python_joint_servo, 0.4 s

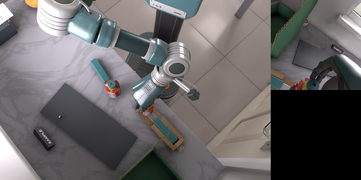R joints 117 7 -103 113 -96 95 -47, 434 83 146, 0 3 -100, 87 -49 -2, 20, tips 15 29 124, 24 64 126, 6 64 125, -10 43 56, -22 42 51. Torso joints 635. Camera 609 119 981, -23 -11 -97, -40 92 -1
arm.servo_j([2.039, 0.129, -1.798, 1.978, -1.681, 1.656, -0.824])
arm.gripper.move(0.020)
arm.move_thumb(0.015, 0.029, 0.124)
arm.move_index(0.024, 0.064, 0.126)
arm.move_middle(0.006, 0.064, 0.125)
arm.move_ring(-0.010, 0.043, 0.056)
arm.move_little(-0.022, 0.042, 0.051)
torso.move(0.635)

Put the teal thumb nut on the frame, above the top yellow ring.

arm.servo_j([2.042, 0.124, -1.816, 1.983, -1.684, 1.640, -0.813])
arm.gripper.move(0.004)
arm.move_thumb(0.016, 0.037, 0.122)
arm.move_index(0.023, 0.059, 0.124)
arm.move_middle(0.006, 0.062, 0.124)
arm.move_little(-0.021, 0.042, 0.051)
